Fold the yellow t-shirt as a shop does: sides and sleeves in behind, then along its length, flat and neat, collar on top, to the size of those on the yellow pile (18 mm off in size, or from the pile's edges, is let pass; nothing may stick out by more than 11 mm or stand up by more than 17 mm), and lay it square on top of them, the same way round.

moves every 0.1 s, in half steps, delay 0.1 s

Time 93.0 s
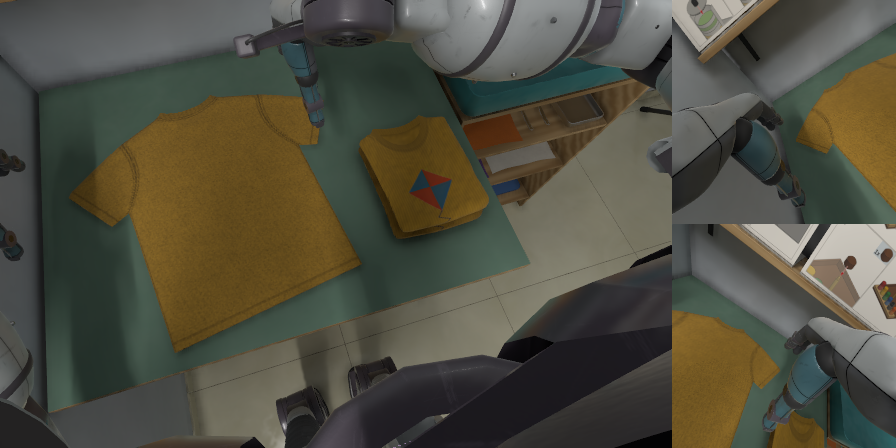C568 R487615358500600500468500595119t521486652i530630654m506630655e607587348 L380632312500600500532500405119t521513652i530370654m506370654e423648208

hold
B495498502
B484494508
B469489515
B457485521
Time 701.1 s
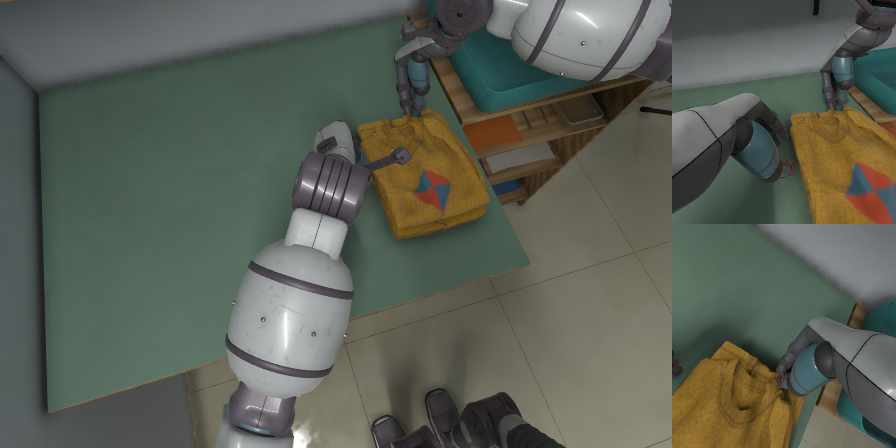C568 R541664384509588453469547583004t521545653i529570654m506569653e647593336 L510661348539591516543497410037t521471653i530413654m506413655e469639207

R497500504i501509500m500509501
Rt500498500i500503500m500504501
R499500503i500499500
hold
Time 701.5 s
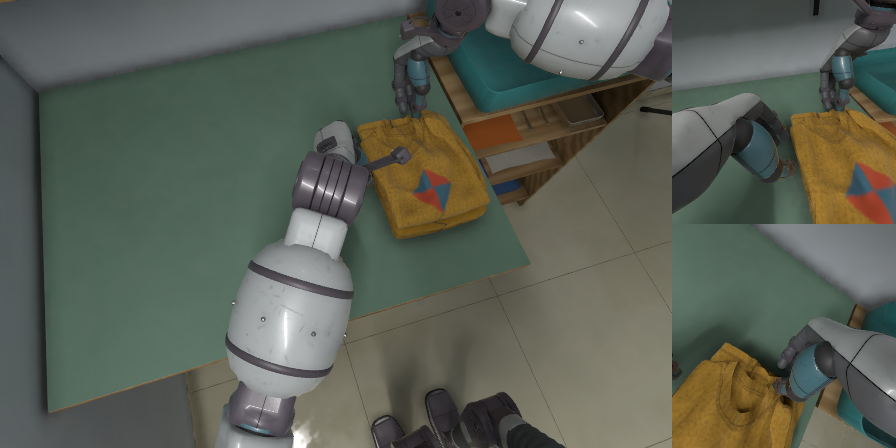C568 R540664385509588453469547583019t522538653i530578654m506577655e646593336 L510661348539591516543497410037t521471653i530413654m506413655e469639207

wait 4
R501500502
R498496505e496490505
R497492511
R498488513
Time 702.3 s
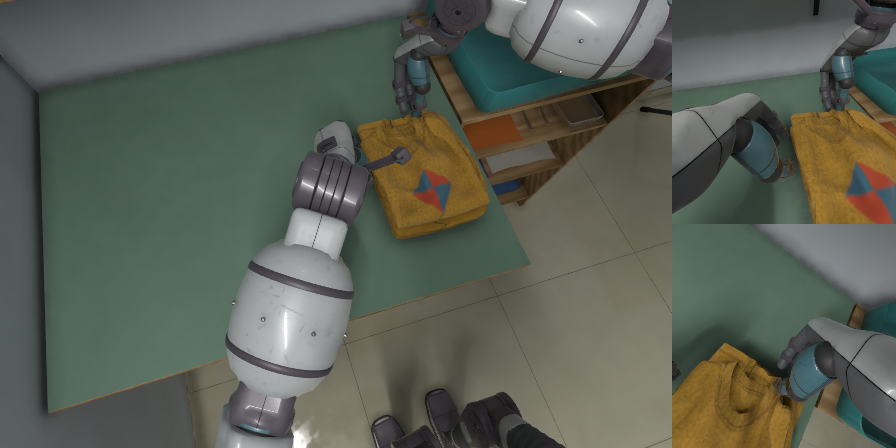C568 R540664386509588453469547583018t521539653i530577654m506577655e645591337 L510661348539591516543498410037t521471653i530413654m506413655e469639207

R498488510
R502478508
R505474504
R508476498
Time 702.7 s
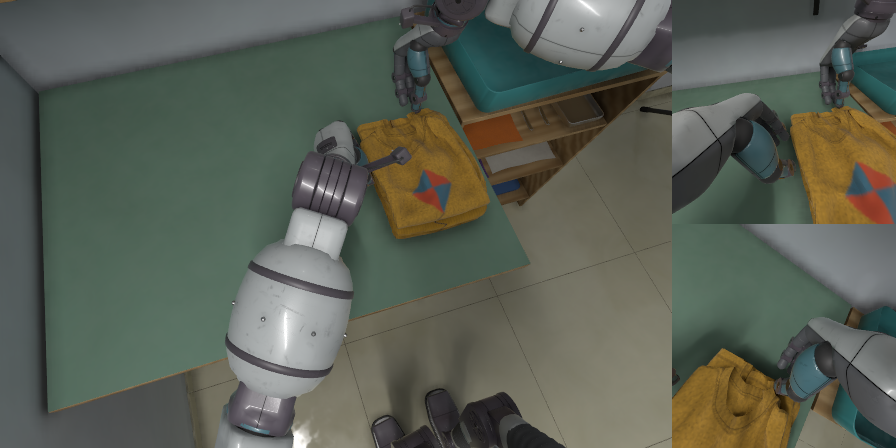C568 R540660388509588453469547583018t521539653i530577654m506577655e646589338 L510661348539591516543497410037t521471653i530413654m506413655e469639207

R509476495
R509476495
R507480496
R504488498
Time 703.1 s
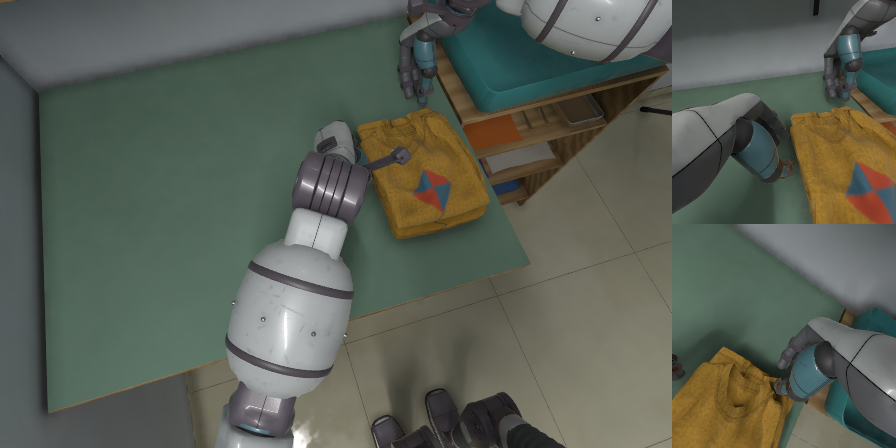C568 R542655387509588454469547583018t521539653i530577654m506577655e648588338 L510661348539591516543497410037t521471653i530413654m506413655e469639207

R502496499
hold
hold
R506496499501500502500t500498500i500502500m500502500
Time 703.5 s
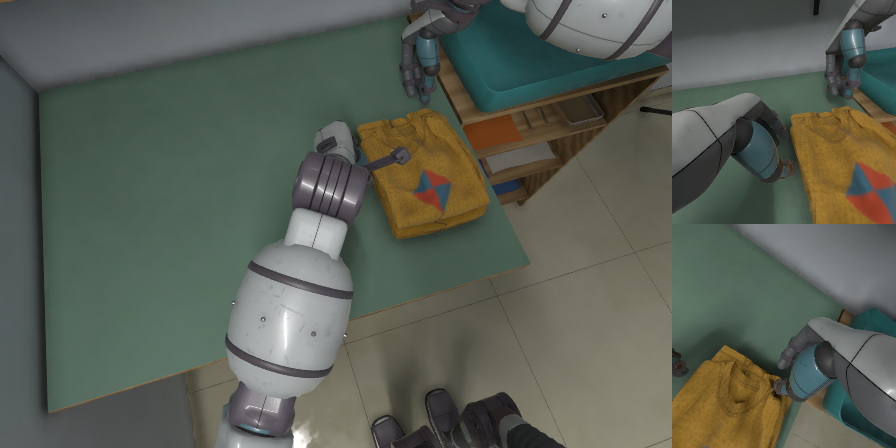C568 R543654387509588453469547583018t521539653i530577654m506577655e649588338 L510661348539591516543497410037t521471653i530413654m506413655e469639207

R513492495505502504500t500495500i500505500m500505500
R519490492506504508500t500492500i500509500m500509500
R522492490506504511500t500492500i500508500m500508500
R526490489506504511500
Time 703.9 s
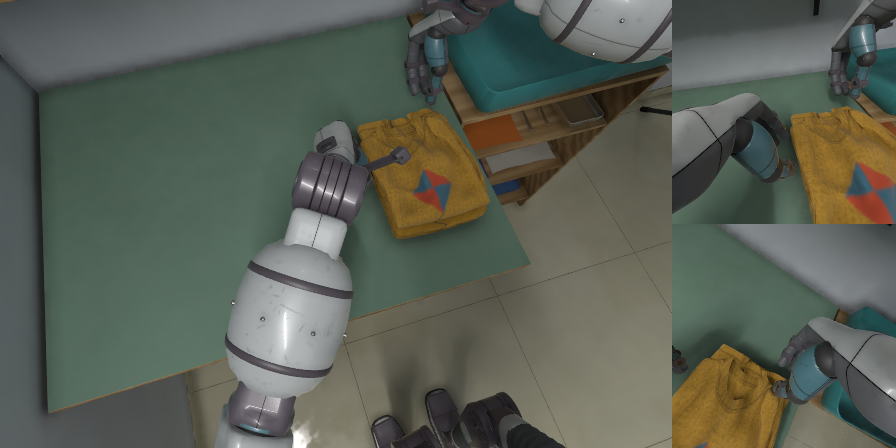C568 R545652386504590456469543585031t521533653i530584654m506584655e654588336 L510661348539591516543497410037t521471653i530413654m506413655e469639207

R527490488507504510500
R529492487508506511500
R534494487508506514500
R539496484508506516500e569496472
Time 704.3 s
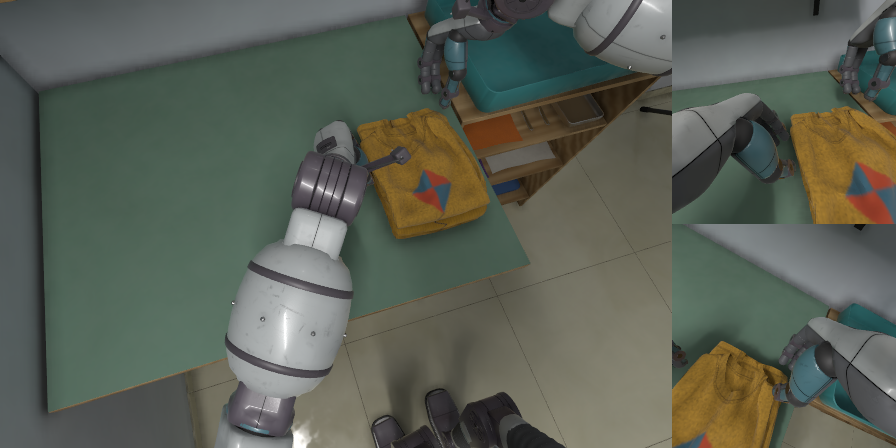C568 R551650383495592462469535588037t521529653i530587654m506587655e665588332 L510661348539590516543497410037t521471653i530413654m506413655e469639207

R541498483510508515500
R543502479510508515500
R544504476510506515500
R548506475508506516500
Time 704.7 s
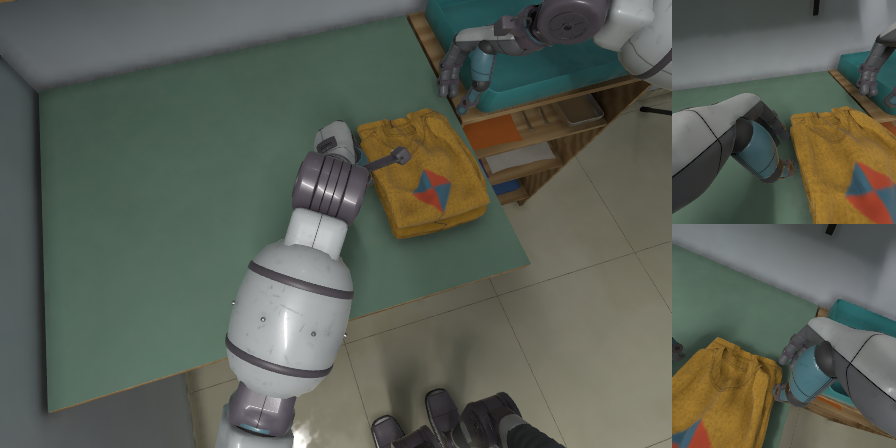C568 R561650379481594472470522593037t521529653i530587654m506587655e684588322 L510661348539590516543497410037t521471653i530413654m506413655e469639207

R548508475508508516500
R547510477510508515500
R542512477510506515500
R535512481508506516500
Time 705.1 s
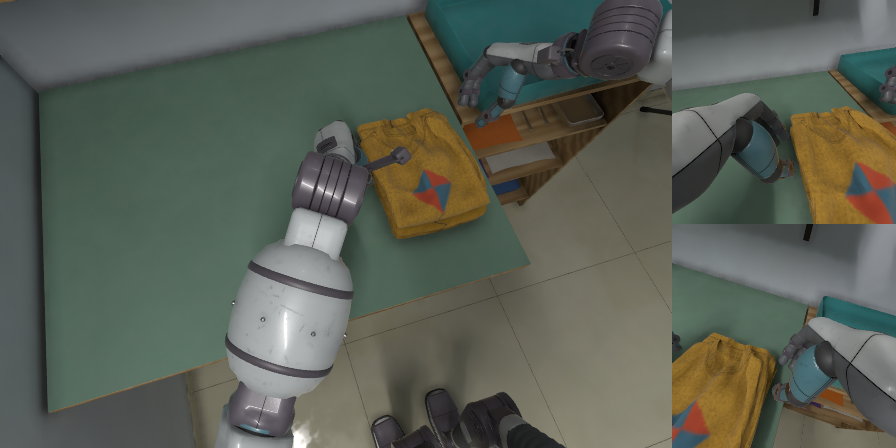C568 R570652374469593480473512596037t521529653i530587654m506587655e699586311 L510661348539590516543497410037t521471653i530413654m506413655e469639207

R527514483507504512500
R523518488505504509500
R516520492504502507500
R514524492505502504500
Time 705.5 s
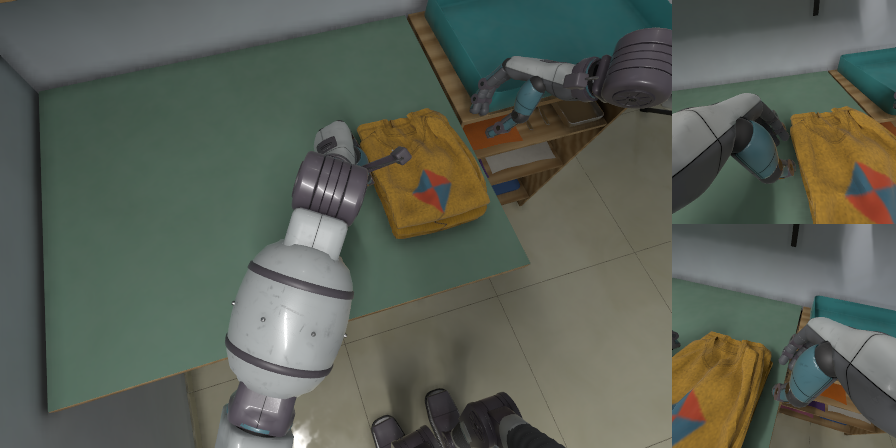C568 R575655371462591485475505597037t521529653i530587654m506587655e705586305 L510661348539591516543497410037t521471653i530413654m506413655e469639207

R512524493
R508522494502502504500
R505518497
R504510498
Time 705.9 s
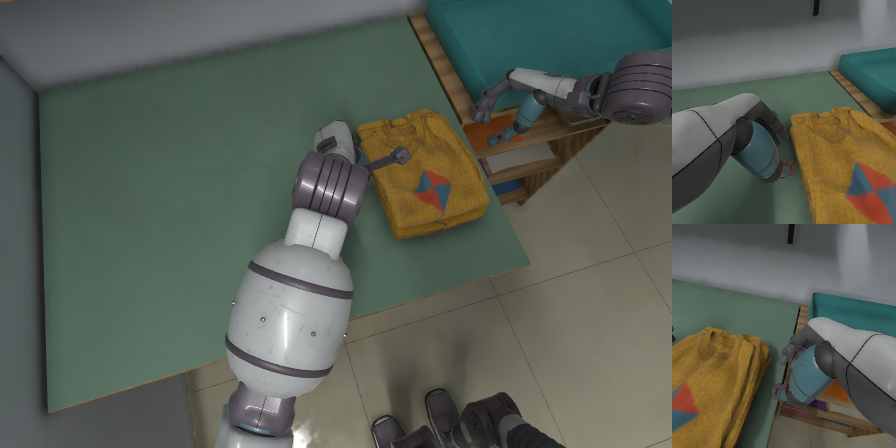C568 R577660370460591487476503597037t521529653i530587654m506587655e707587302 L510661348539591516543497410037t521471653i530413654m506413655e469639207

hold
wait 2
R497494499
R495486496502500499500e500492504
R493480495
